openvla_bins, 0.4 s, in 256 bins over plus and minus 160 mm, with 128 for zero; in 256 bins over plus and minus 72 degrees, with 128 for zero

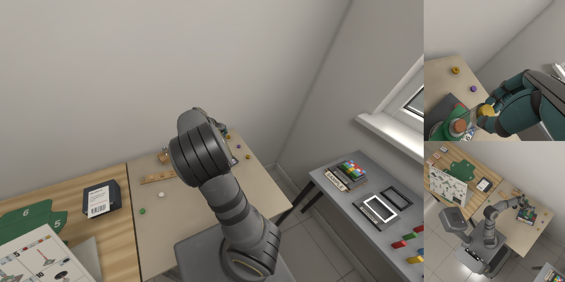R 26 -12 775, 1 64 77, 79 -47 39, 16, tips 14 24 104, 18 54 105, 4 53 105. Base. Camera 749, 0 -67 -74

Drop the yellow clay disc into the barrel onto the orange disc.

128 127 128 128 127 127 69 128 124 129 128 133 129 128 131 129 128 128 128
